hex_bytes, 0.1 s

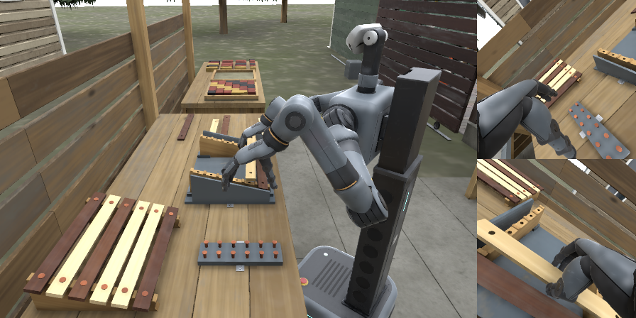R 47 601 1190, -4 99 -9, -100 -4 1, 33, tips 17 22 123, 26 71 124, 6 70 125, -15 70 121. L 27 438 697, 1 100 0, 98 0 -19, 96, tips 17 13 122, 29 -106 123, 6 -107 125, -18 -107 121. Base. Camera 702, 0 47 88, 100 1 0

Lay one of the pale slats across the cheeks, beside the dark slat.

7FC80782A7F37FE7F1D0F800800800800800800800800800800800800800800800800800800000800800800800800800800800800800800800800800800
